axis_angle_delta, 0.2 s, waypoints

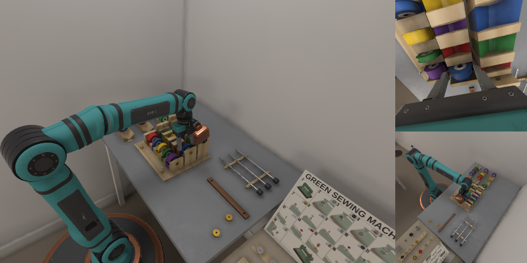R 451 214 101, 5 -13 -99, 92 39 0, 61. Camera 246 -585 811, 24 76 -61, 96 -26 6

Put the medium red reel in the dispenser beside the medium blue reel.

position: -2.8 4.9 5.0; rotation: 0.99 0.07 -0.08 0.2
